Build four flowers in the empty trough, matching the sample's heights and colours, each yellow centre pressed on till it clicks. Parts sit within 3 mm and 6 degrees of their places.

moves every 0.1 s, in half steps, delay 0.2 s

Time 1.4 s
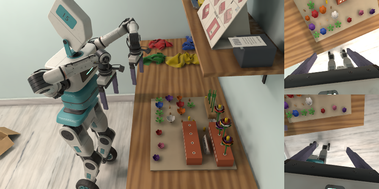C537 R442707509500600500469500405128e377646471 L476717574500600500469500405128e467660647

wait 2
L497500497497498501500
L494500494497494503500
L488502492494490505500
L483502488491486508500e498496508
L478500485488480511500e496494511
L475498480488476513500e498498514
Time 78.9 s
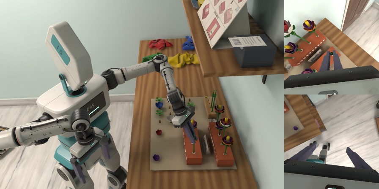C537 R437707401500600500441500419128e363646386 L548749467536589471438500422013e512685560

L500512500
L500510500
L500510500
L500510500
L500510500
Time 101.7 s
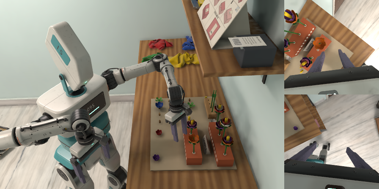C537 R437707401500600500441500419128e363646386 L528743469510599490427501432052e512678550

L421566504499502502500
L423568505
L425570504
L436570503e505520478
L451568503
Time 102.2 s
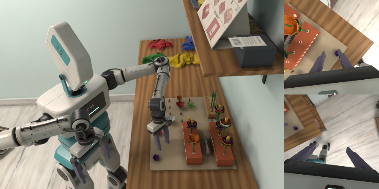C537 R437707401500600500441500419128e363646386 L506761470510599490427500432052e513683550

L470554501
L487538500
L497520501
hold
hold
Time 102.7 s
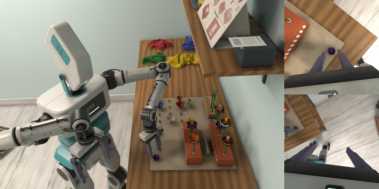C537 R437707401500600500441500419128e363646386 L496775470510599490426500432052e514689546

hold
L504514499
L505528497
L503534499
L503530499
L502518501
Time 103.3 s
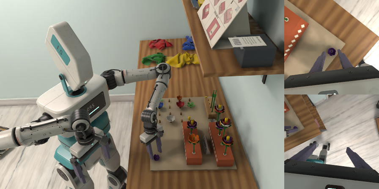C537 R437707401500600500441500419128e363646386 L497779470509599490426500432052e514691545

L500506500
hold
L500500500500500500484
hold
hold
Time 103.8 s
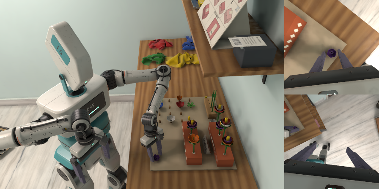C537 R437707401500600500441500419128e363646386 L497783470509599490426500432052e514693545

hold
hold
hold
L500486500500500500497
L500472500
L500456500e498474506
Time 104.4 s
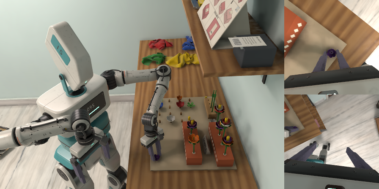C537 R437707401500600500441500419128e363646386 L497783470509599490427500432039e514693545

L504442499e497462510
L526430498
L549424497
L566424498
L572426498
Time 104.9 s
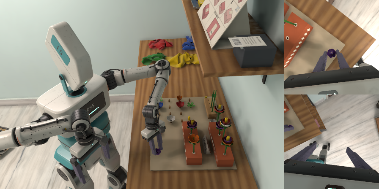C537 R437707401500600500441500419128e363646386 L501767470510599490426500432039e514686547

L576428497
L575428496
L575428496
L577428495e495472490
L579430496
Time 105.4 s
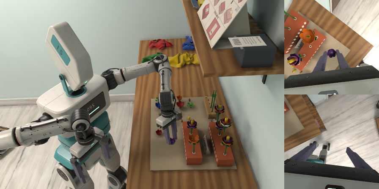C537 R437707401500600500441500419128e363646386 L519749469509599490426500432039e512680551

L579436496
L579462496
L573488496
L549514499
L525524500
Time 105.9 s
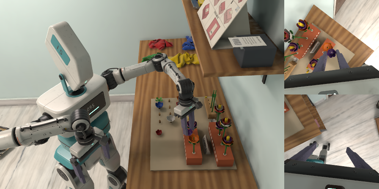C537 R437707401500600500441500419128e363646386 L540732468509599490426499432039e512675546

L508516500
L502506501
hold
hold
L500502500
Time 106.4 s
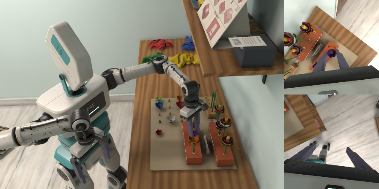C537 R437707401500600500441500419128e363646386 L547736468509599490426500432039e512677544

L500506500
L500510500
L500512500
L500510500
L500510500
L500512500
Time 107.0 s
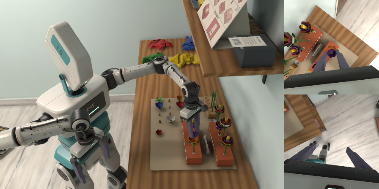C537 R437707401500600500441500419128e363646386 L547738468509599490427500432039e512678544

L501512498
L501512498
L501510498
L503510499
L503510499
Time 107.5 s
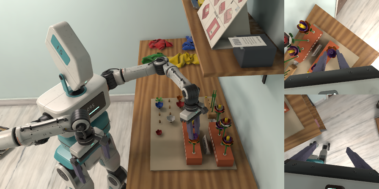C537 R437707401500600500441500419128e363646386 L547740468509599490427500432039e513679544

L500508500500500500512
hold
L500500500
hold
hold
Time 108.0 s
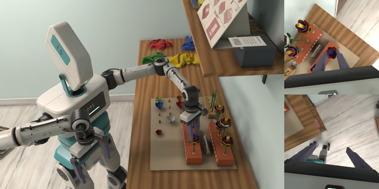C537 R437707401500600500441500419128e363646386 L548743468509599490427500432039e513680544

hold
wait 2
L500484500e496486499
L499466502
L502448513
L506446529500500500482
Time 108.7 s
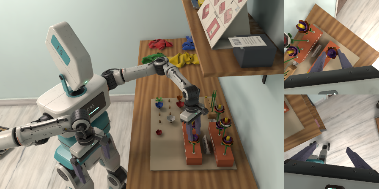C537 R437707401500600500441500419128e363646386 L548740468509599490427500432051e513679544

L511470560
L515498586
L518516602e489512589
L519522607
L518524608
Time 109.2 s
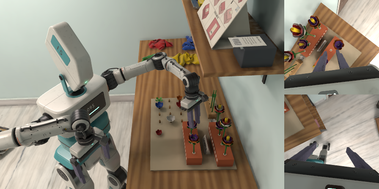C537 R437707401500600500441500419128e363646386 L550733483510599489427500432033e511677554

L518528608
L518536604
L517546600
L515560591
L514574582
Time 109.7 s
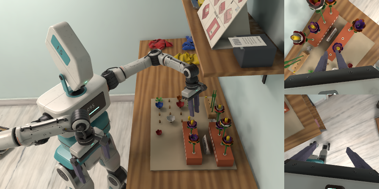C537 R437707401500600500441500419128e363646386 L555741512509599489426500432033e505684577

L515582574
L513586567
L510588555
L509584545501500498500
L506564527e491506508
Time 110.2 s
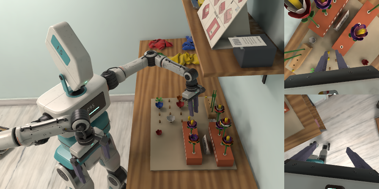C537 R437707401500600500441500419128e363646386 L558762532509599490426500432033e498693590

L501544511e497502501
L499522502
hold
hold
hold
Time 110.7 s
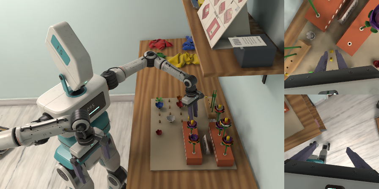C537 R437707401500600500441500419128e363646386 L559775537510599490426500432033e496695592

L502512501
L504526499
L504532499
L502528501
L500516500
L500504500
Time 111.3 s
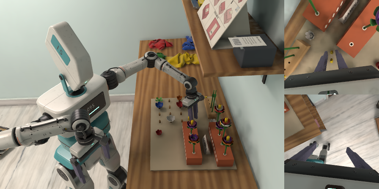C537 R437707401500600500441500419128e363646386 L560779537510599490426500432033e497696591

hold
L500500500500498500468
hold
hold
hold
